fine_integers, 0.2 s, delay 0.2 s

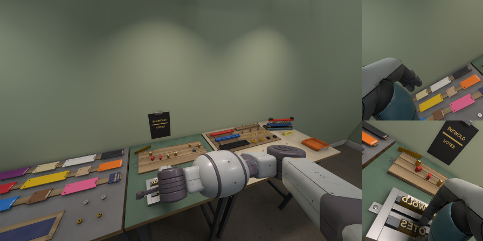R 557 -88 41, 4 0 -100, 98 -20 4, 11, tips 21 36 153, 24 80 155, 9 54 88. L 560 378 478, 0 0 -100, -100 0 0, 119, tips 22 14 152, 30 -130 154, 6 -130 154. Camera 211 -32 596, 82 -31 -48, -35 -94 0
55685,-8829,4099,24162,19686,478,1054,2063,3632,15262,2350,8005,15457,883,5447,8755,56039,37819,47780,-22203,22214,10,11900,2152,1360,15192,2991,-12962,15359,581,-13016,15447

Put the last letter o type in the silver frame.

55612,-8811,4751,24168,19673,456,1702,2168,3042,15313,2287,8212,15443,884,5447,9164,56062,37820,47799,-22205,22214,10,11900,2152,1360,15192,2991,-12962,15359,581,-13016,15447
